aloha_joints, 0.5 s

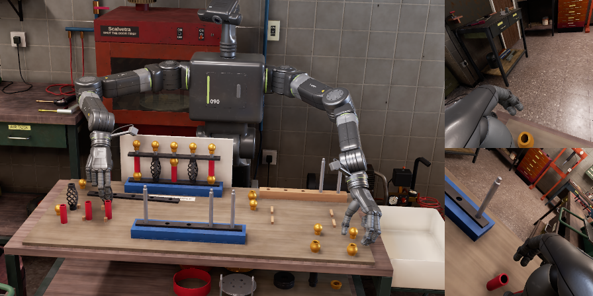R joints 83 58 -87 85 72 -48 23, 591 -337 988, 5 1 -100, 98 17 6, 48, tips 15 15 125, 24 78 125, 6 78 125, -10 40 66, -22 39 60. L joints 90 35 -120 40 92 -28 66, 729 416 955, 31 -29 -91, -75 -67 -4, 60, tips 15 -9 124, 23 -84 125, 6 -84 125, -10 -40 66, -22 -39 60. Torso joints 343. Base. Camera 2189 118 1755, -93 -6 -35, -7 100 3
[1.578, 0.614, -2.097, 0.694, 1.605, -0.487, 1.148, 0.62, 0.015, -0.009, 0.124, 0.023, -0.084, 0.125, 0.006, -0.084, 0.125, -0.010, -0.040, 0.066, -0.022, -0.039, 0.060, 1.451, 1.019, -1.524, 1.491, 1.249, -0.836, 0.404, 0.50, 0.015, 0.015, 0.125, 0.024, 0.078, 0.125, 0.006, 0.078, 0.125, -0.010, 0.040, 0.066, -0.022, 0.039, 0.060, 0.343, 0.000, 0.000, 0.000]

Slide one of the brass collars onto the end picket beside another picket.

[1.530, 0.605, -2.087, 0.669, 1.597, -0.453, 1.152, 0.51, 0.015, -0.015, 0.124, 0.023, -0.079, 0.125, 0.006, -0.079, 0.125, -0.010, -0.040, 0.066, -0.022, -0.039, 0.060, 1.411, 1.006, -1.531, 1.481, 1.216, -0.796, 0.425, 0.38, 0.015, 0.021, 0.125, 0.024, 0.073, 0.125, 0.006, 0.073, 0.125, -0.010, 0.040, 0.065, -0.021, 0.039, 0.060, 0.343, 0.000, 0.000, 0.000]
